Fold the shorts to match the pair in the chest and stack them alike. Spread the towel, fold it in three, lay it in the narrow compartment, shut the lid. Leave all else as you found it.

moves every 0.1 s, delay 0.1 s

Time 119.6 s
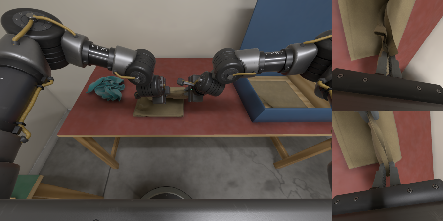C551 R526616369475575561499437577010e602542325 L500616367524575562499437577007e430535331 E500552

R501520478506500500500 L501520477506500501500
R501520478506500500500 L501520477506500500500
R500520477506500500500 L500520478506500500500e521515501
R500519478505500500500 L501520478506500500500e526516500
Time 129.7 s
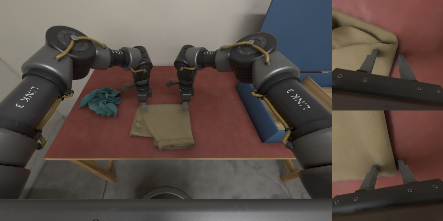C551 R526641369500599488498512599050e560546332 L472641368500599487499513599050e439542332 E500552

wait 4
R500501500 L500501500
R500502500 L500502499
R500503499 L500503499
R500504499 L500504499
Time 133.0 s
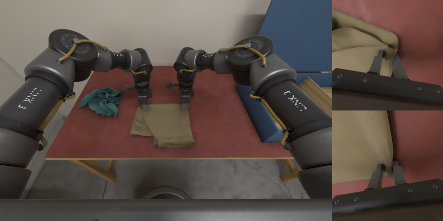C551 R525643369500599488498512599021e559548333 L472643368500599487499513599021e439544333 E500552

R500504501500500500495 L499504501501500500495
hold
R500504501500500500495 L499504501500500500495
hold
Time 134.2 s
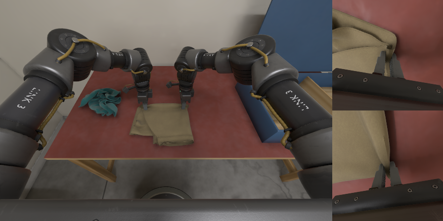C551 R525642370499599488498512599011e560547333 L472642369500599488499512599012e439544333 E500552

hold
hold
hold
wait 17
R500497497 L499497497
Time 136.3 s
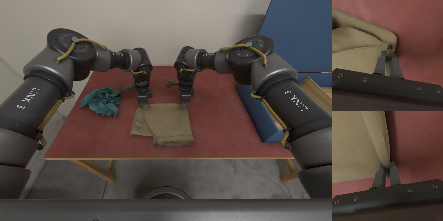C551 R525642370500599488498512599011e559547333 L472642369500599488499512599012e439544333 E500552

R500489494 L499488495499500500500
R501479490500501499504 L499477491
R501471487 L499470487500500500504
R501466483501501500504 L499465482
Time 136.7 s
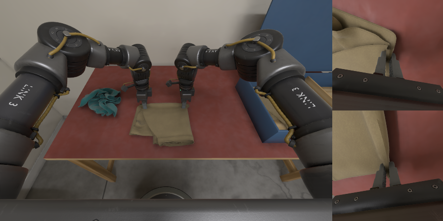C551 R526636366501599488499512599009e563542332 L472636365500599488499512599009e435538331 E500552

R500465480501500500500 L499465480501500500504
R500467478501500500500 L500467479501500500500
R500468479501500500500e516469494 L500468479501500500500
R501468479501500500500e513465492 L500468479501500500500e485473492
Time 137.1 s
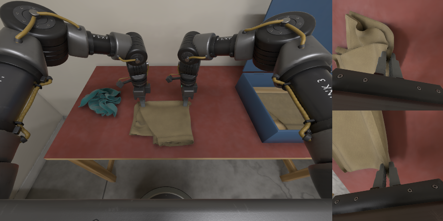C551 R525623359500600490499510600009e571532331 L472623358500599490499510599009e428528330 E500552

R500467479 L500467479501500500500
R500466480501500500500 L500466480501500500500
R500466482501500500500 L500466482501500500500
R500465484501500500500e507468489 L500465484501500500500
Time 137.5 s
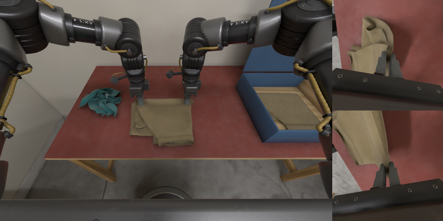C551 R525611352500600492499508600009e575521328 L472610351500600492499508600009e423518326 E500552

R501465484501500500500e506464486 L500465484501500500500
R500464483501500500500 L500464484501500500500
R500464483501500500500 L500464484501500500500
R500463485501500500500e505472486 L500463486501500500500e495470485
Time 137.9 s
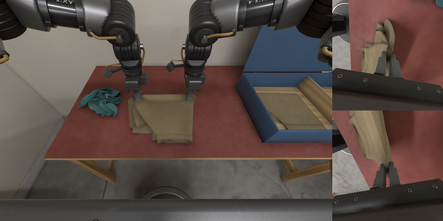C551 R526597346500600494499506600008e578509323 L472597345500600494499506600009e419509322 E500552

R501464488501500500500e502466482 L500464488501500500500e499464481
R500463491502500500500e500466481 L500463491502500500500e500465480
R500463493e500471482 L500463492e500472482
R500462495501500500500 L500462495
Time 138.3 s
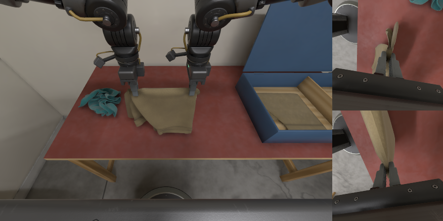C551 R525584342500600496499504600008e579497316 L472584341500600496499504600009e418497315 E500552

R500463498501500500500 L500462498501500500500
R500463500e496476482 L500463500e506472480
R500462500e492471478 L500462501e509470477
R500461499501500499500e491471476 L500461500501500501500e509472477
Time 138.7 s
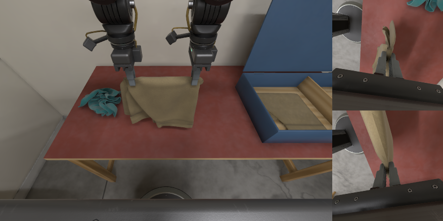C551 R525570341500600497499503600008e578488309 L472570340500600497499503600009e420488308 E500552

R500461499e492476479 L500461499e508478481
R500462500501500500500e492479481 L500462499501500500500e508478479
R500462500501500500500e490477477 L500462501501500500500e511474475
R500462500e487475473 L500462501e513475474
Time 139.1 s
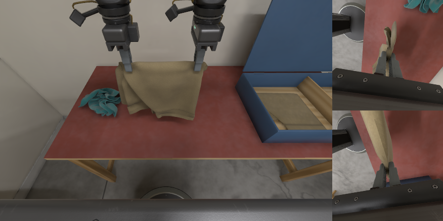C551 R525556341500600499499501600008e575479301 L472555341500600498499502600009e423479300 E500552

R500462499 L500461499
R500467499501500500500 L500467499501500500500
R500475500 L500475500
R500487501 L500487501
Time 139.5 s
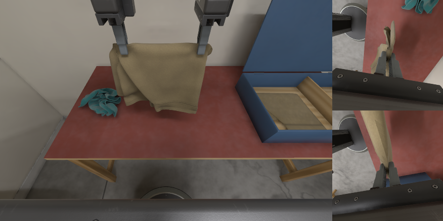C551 R525543341500600500499500600008e571473294 L472543341500600499499501600009e428473293 E500552

R500495501
hold
hold
hold
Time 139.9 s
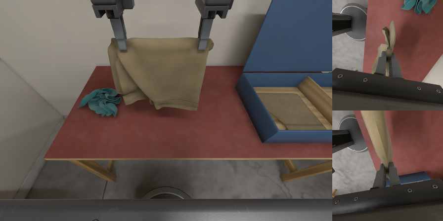C551 R525542341500600500499500600008e570472293 L472542341500600499499501600009e428472292 E500552

hold
hold
hold
hold
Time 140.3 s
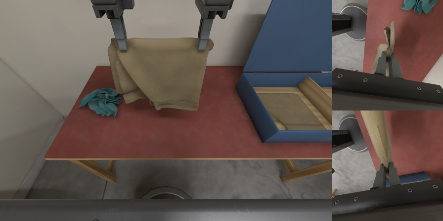C551 R525542341500600500499500600008e570472293 L472542341500600499499501600009e428472292 E500552

R500499499
hold
hold
hold
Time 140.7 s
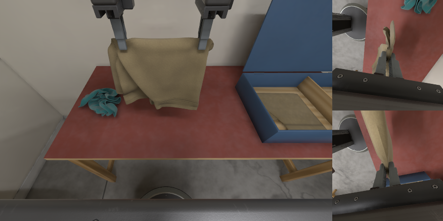C551 R525542341500600500499500600008e570472293 L472542341500600499499501600009e428472292 E500552

hold
hold
B500500499
B500500494
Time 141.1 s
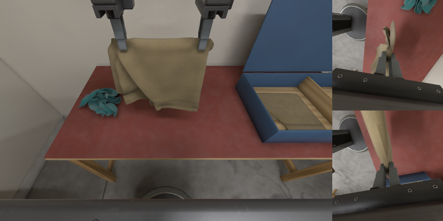C551 R525542341500600500499500600008e570472293 L472542341500600499499501600009e428472292 E500552

B500500487
L500500499 B500500479
R502500499 B500500472
L502499499 B500500464
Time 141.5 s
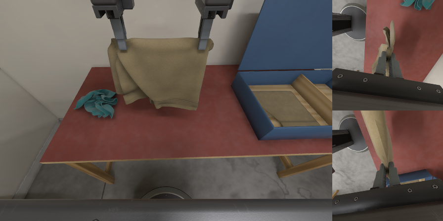C551 R525542341500600500499500600008e570472293 L472542341500600499499501600009e428472292 E500552

R502499499 B500500457
B500500451
R502499500 B500500446
B500500440
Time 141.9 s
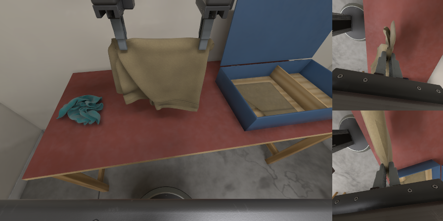C551 R526542341500600500499500600008e570472293 L472542341500600499499501600009e428472292 E500552

R501500500500501500500 B500500434
L501500500 B500500429
B500500424
L501499500500501500500 B500500420
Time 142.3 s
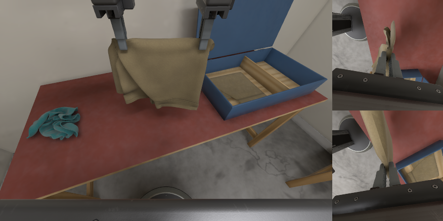C551 R526542341500600500499500600008e570472293 L473542341500600499499501600009e429472292 E500552

R501499498 B500500416
L500499499 B500500414
B500500413
B500500411
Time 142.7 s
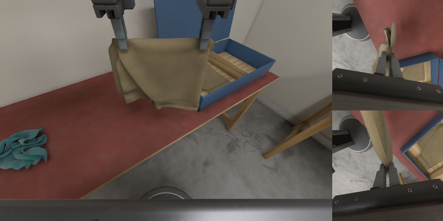C551 R526542341500600500499500600008e571472293 L472542341500600499499501600009e429472292 E500552

B500500410
B500500410
L501499499 B500500410
B500500412
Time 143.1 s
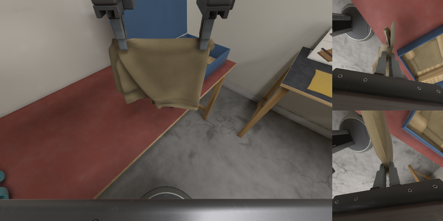C551 R526542341500600500499500600008e570472292 L473542341500600499499501600009e428472292 E500552

B500500412
B500500415
R500499500500500499504 B500500417
B500500422
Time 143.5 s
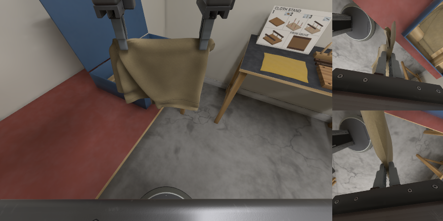C551 R526542341500600500499500600008e570472293 L473542341500600499499501600009e429472292 E500552

B500500426
L499499499 B500500432
B500500436
B500500441
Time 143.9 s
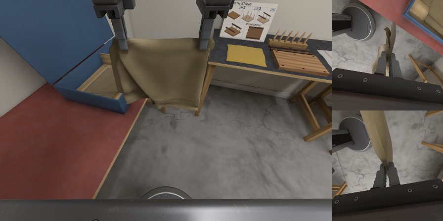C551 R526542341501600500499500600008e570472293 L473542341500600499499501600009e429472292 E500552

R499500499 L499500499 B500500447
B500500454
B500500460
L498499500 B500500467
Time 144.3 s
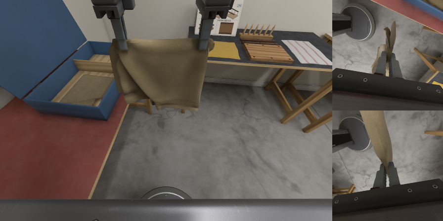C551 R526542341501600500499500600008e569472293 L472542341500600499499501600009e428472292 E500552

B500500474
R499499500 B500500482
R499499500500500500500 L498499499 B500500490
B501500497
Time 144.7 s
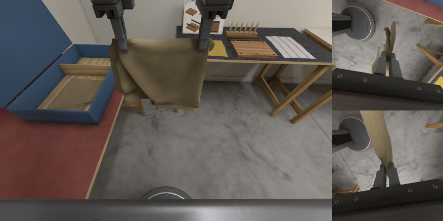C551 R525542341501600500499500600008e569472293 L472542341500600499499501600009e428472292 E500552

B505500500
B513500500
R500500501 B521500500
B529500500
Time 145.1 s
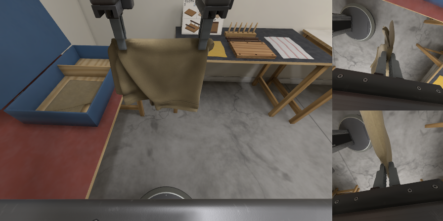C551 R525542341501600500499500600008e570472294 L472541341500600500499500600009e428472293 E500552

L501502504 B536500501
B543500501
B550500501
B555500500
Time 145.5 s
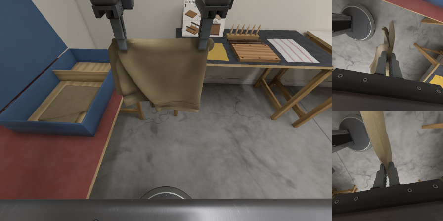C551 R525542341501600500499500600008e570472293 L472542341500600499499501600009e428472293 E500552

B560500500
B565500500
B569500500
B572500500
